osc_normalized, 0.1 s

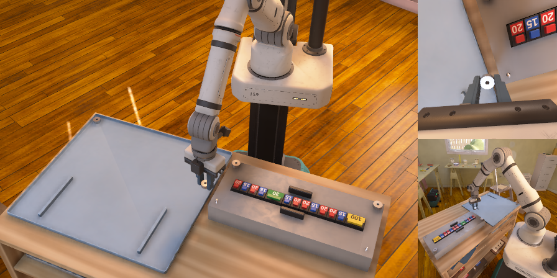R 596 -135 910, -1 0 -100, 44 90 0, 24. Base. Camera 1563 72 2003, -72 -14 -68, -18 98 -2

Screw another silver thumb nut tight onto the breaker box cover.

[0.047, 0.066, -0.001, 0.004, -0.001, 0.016, 0.99, 0.000, 0.000, 0.000]
